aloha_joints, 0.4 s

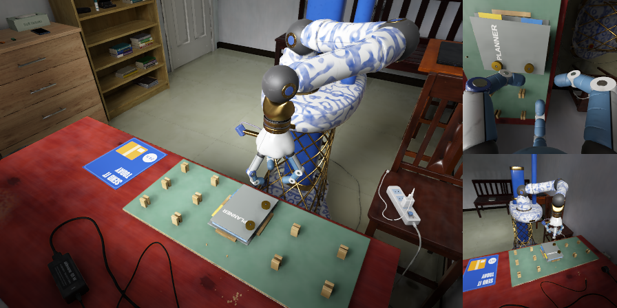R joints -64 76 -85 103 78 83 171, 514 116 873, 0 0 -100, -88 47 0, 51, tips 0 -34 135, 29 17 134, -29 17 135. Torso joints 522. Base. Camera 1037 323 1377, -67 -42 -61, -52 86 -2
[-1.124, 1.335, -1.489, 1.794, 1.363, 1.441, 2.983, 0.36, 0.000, -0.034, 0.135, 0.029, 0.017, 0.134, -0.029, 0.017, 0.135, 0.522, 0.000, 0.000, 0.000]

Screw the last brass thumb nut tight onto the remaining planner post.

[-1.243, 1.252, -1.611, 1.919, 1.257, 1.504, 2.959, 0.36, 0.000, -0.034, 0.136, 0.029, 0.017, 0.135, -0.029, 0.018, 0.135, 0.521, 0.000, 0.000, 0.000]
